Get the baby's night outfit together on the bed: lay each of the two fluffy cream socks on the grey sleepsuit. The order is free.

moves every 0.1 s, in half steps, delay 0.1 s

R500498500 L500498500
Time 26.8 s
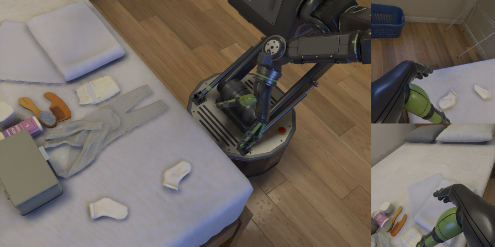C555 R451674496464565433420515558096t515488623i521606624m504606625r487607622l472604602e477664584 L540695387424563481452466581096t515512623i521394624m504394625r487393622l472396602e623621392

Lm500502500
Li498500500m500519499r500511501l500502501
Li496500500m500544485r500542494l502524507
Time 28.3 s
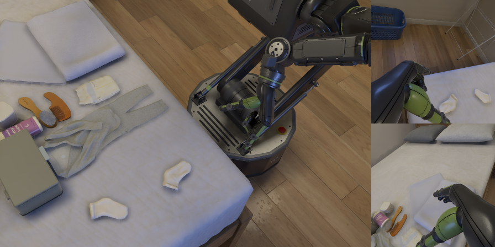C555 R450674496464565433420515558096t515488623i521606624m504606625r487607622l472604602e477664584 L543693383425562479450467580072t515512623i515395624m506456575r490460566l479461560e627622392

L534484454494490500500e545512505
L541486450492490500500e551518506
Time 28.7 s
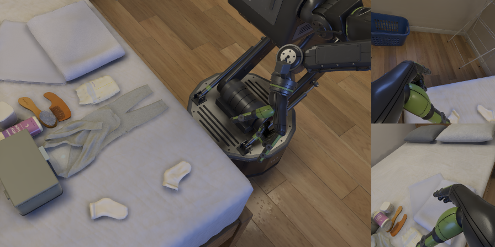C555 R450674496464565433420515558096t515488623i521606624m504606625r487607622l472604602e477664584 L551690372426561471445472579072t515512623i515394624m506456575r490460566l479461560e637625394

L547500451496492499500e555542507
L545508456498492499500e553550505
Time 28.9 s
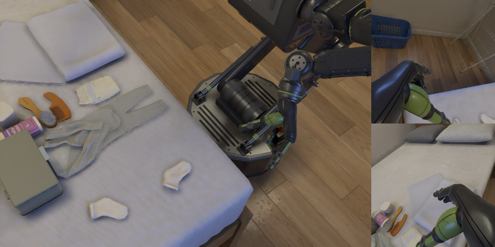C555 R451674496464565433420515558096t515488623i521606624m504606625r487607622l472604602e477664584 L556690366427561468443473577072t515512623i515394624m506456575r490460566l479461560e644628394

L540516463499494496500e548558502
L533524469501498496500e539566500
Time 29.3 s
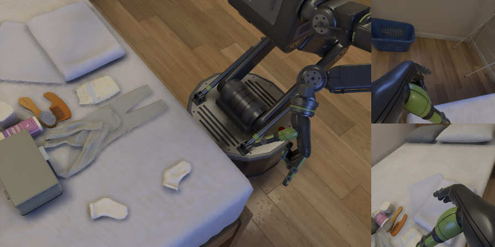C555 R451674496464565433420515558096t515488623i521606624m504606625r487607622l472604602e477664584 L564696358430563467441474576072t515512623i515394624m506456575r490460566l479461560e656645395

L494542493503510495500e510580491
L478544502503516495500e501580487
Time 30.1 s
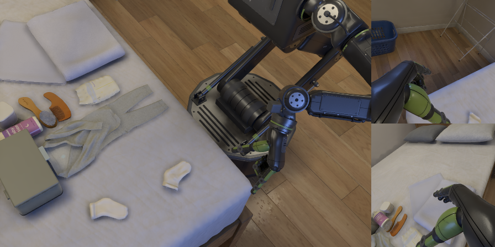C555 R451674496464565433420515558096t515488623i521606624m504606625r487607622l472604602e477664584 L548711363430570488463479590072t515512623i515394624m506456575r490460566l479461560e650671389

L434508533489528490500e446524481
L437504535489528490500e448518482
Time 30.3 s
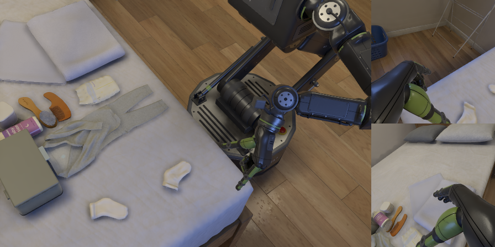C555 R451674496464565433420515558096t515488623i521606624m504606625r487607622l472604602e477664584 L541713367432573493472483595072t515512623i515394624m506456575r490460566l479461560e644675387

L442500531487526491500e450510484
L450496529488524493500e456508488
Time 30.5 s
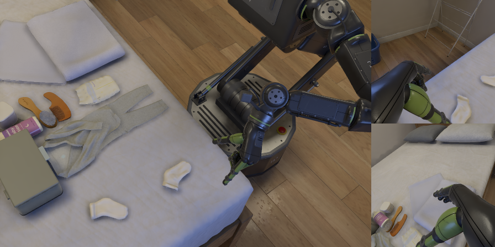C555 R451674496464565433420515558096t515488623i521606624m504606625r487607622l472604602e477664584 L534714371434575497482488598072t515512623i515394624m506456575r490460566l479461560e638677385

L457494525488520493500e462502489
L466496521490516494500e467498492
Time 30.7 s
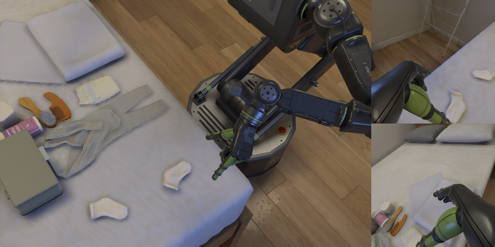C555 R451674496464565433420515558096t515488623i521606624m504606625r487607622l472604602e477664584 L529713374436577499490494599072t515512623i515394624m506456575r490460566l479461560e633678384

L473494515493512496500e476500494
L482494511493510498500e483498496
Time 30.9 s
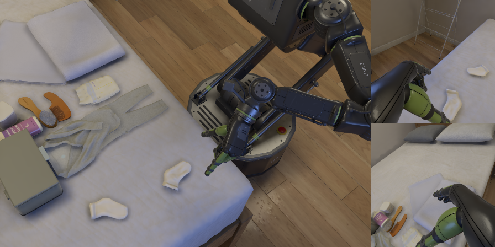C555 R450674496464565433420515558096t515488623i521606624m504606625r487607622l472604602e477664584 L525713376437578499495497600072t515512623i515394624m506456575r490460566l479461560e629678383

L490496509496506499500e487496497
hold
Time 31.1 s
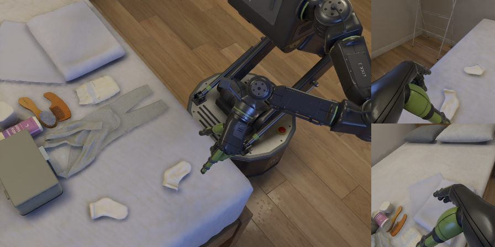C555 R450674496464565433420515558096t515488623i521606624m504606625r487607622l472604602e477664584 L524713377438579499499500600072t515512623i515394624m506456575r490460566l479461560e627678382

hold
hold
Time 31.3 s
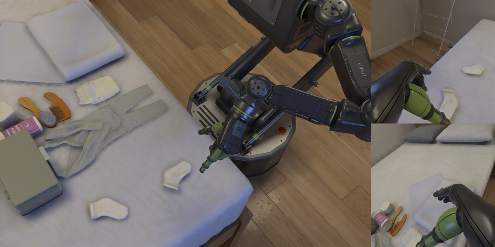C555 R451674496464565433420515558096t515488623i521606624m504606625r487607622l472604602e477664584 L523713377438579499499500600072t515512623i515394624m506456575r490460566l479461560e626677382

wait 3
L502498500
hold
hold
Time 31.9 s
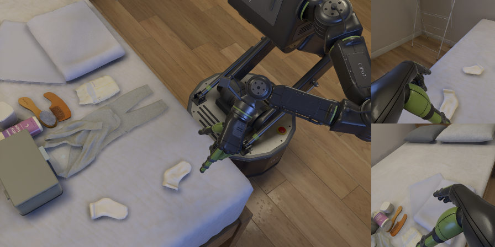C555 R451674496464565433420515558096t515488623i521606624m504606625r487607622l472604602e477664584 L523713377438579499499500600072t515512623i515394624m506456575r490460566l479461560e626677382

hold
L490506501500496498500t500490502i500510502
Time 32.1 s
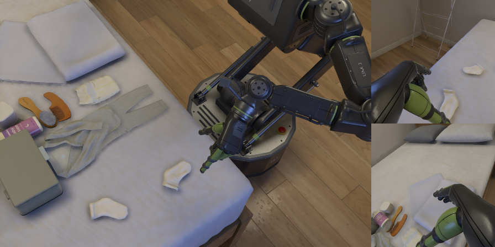C555 R451674496464565433420515558096t515488623i521606624m504606625r487607622l472604602e477664584 L524713377438579499499500600072t515512623i515394624m506456575r490460566l479461560e626677382

L478514502501490496500t500488501i500511501
L468520502501484496500t500487501i500514501
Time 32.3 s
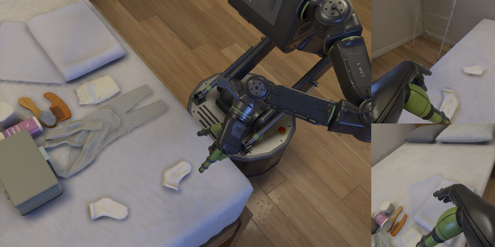C555 R451674496464565433420515558096t515488623i521606624m504606625r487607622l472604602e477664584 L522714377439579498497500600063t515507624i515401625m506456575r490460566l479461560e625678382

L461526500501482496500t500489500i500511500
L457534501500480494500t500489500i500512500
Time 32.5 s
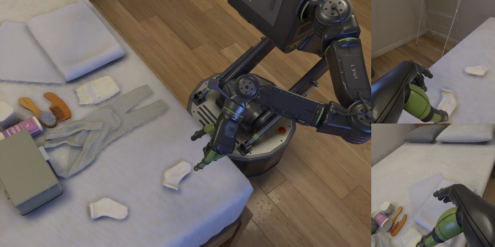C555 R451674496464565433420515558096t515488623i521606624m504606625r487607622l472604602e477664584 L518716377440580495490499600051t515499625i515409625m506456575r490460566l479461560e619680381

L457540503500476492500t500489500i500512500
L461544502500476494500t500490500i500512500
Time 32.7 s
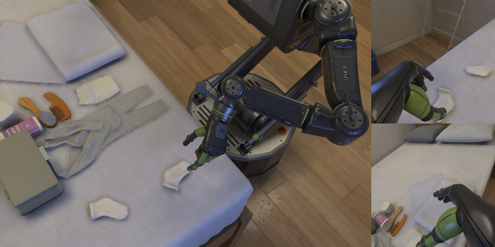C555 R450674496464565433420515558096t515488623i521606624m504606625r487607622l472604602e477664584 L513721377443582491483499598041t515492625i515417625m506456575r490460566l479461560e611683382

L466546503500476494500t500490500i500512500e430520516
L476542502499480494500t500491500i500511500e441506513
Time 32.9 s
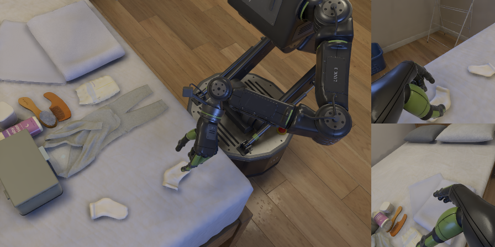C555 R450674496464565433420515558096t515488623i521606624m504606625r487607622l472604602e477664584 L509727377447584485471499596028t515484625i516426626m506456575r490460566l479461560e598687384

L484536500499484496500t500491500i500505500e457498509
L494530500501490498500t500501500e474494504
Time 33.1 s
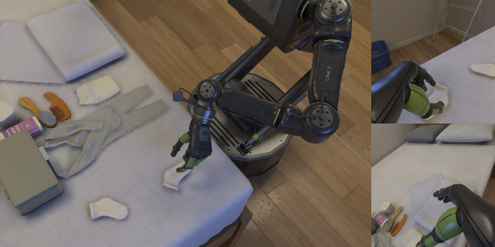C555 R450674496464565433420515558096t515488623i521606624m504606625r487607622l472604602e477664584 L506732377450585481465500594020t515479625i516431626m506456575r490460566l479461560e593687386

L500520500500494498500t501491498i501512497m500500498r500499498l500500499e486494501
L502510501500498500500t500495500i500502500m500500499r500499500
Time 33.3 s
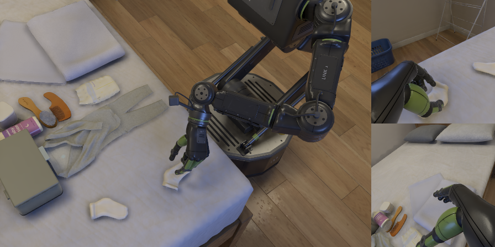C555 R450674496464565433420515558096t515488623i521606624m504606625r487607622l472604602e477664584 L506734377451585481464500593020t515479625i516431626m506456574r490460566l479461560e592687386

Lt501489498i501509498m500500499r500500499
Lt499500500i499495501m500500501r500500501
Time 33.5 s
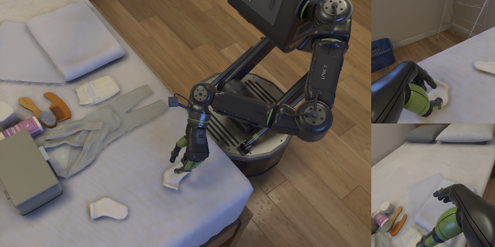C555 R450674496464565433420515558096t515488623i521606624m504606625r487607622l472604602e477664584 L506735377451585480463500593012t516473624i516437625m506456573r490459566l479461559e592687386

Ll500500501
Lt499503501
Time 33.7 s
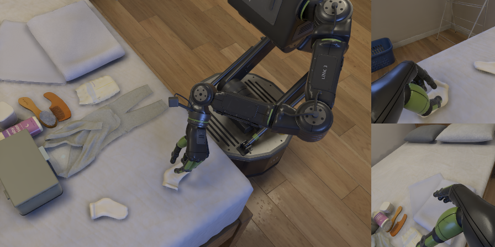C555 R450674496464565433420515558096t515488623i521606624m504606625r487607622l472604602e477664584 L506735377451585480463500593010t515471624i516437625m506456574r490460566l479461559e592687386

L500502500
L498506500
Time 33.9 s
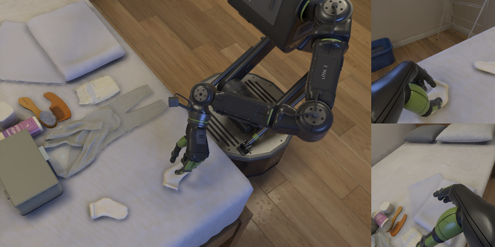C555 R450674496464565433420515558096t515488623i521606624m504606625r487607622l472604602e477664584 L506735377451585481463500593013t515473624i515433625m506456574r490460566l479461560e592687386

L499510502e494498501
L499510502e494494500
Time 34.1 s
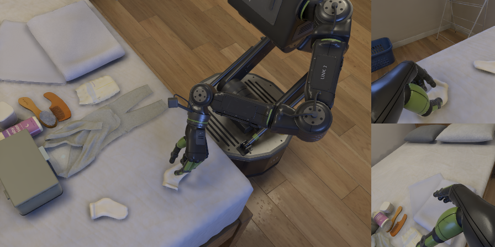C555 R450674496464565433420515558096t515488623i521606624m504606625r487607622l472604602e477664584 L506736377451585481463500593014t515473624i515433625m506456574r490460566l479461560e591687386

L500508502
L500508502
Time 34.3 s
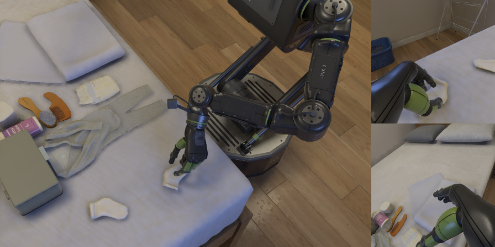C555 R450674496464565433420515558096t515488623i521606624m504606625r487607622l472604602e477664584 L505738377451585480463500593014t515473624i515433625m506456574r490460566l479461560e591686386

L500508500
L500510500e494498501
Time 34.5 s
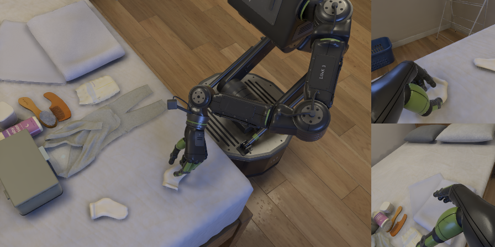C555 R450674496464565433420515558096t515488623i521606624m504606625r487607622l472604602e477664584 L505739377451585481463500593014t515473624i515433625m506456574r490460566l479461560e590687386

L500510502e494498501
L500508502e496500501
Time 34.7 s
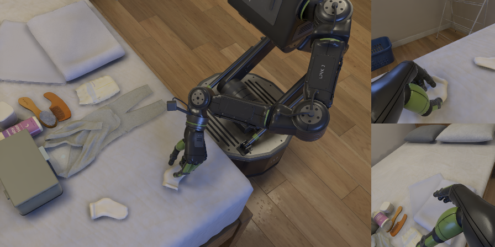C555 R450674496464565433420515558096t515488623i521606624m504606625r487607622l472604602e477664584 L505740377451585481463500593014t515473624i515433625m506456574r490460566l479461560e590687386

L502510501
L502508500
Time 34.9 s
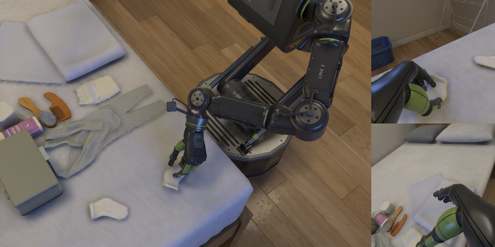C555 R450674496464565433420515558096t515488623i521606624m504606625r487607622l472604602e477664584 L505741377451585480463500593013t515473624i515433625m506456574r490460566l479461560e590687386

L502510500
L500510500
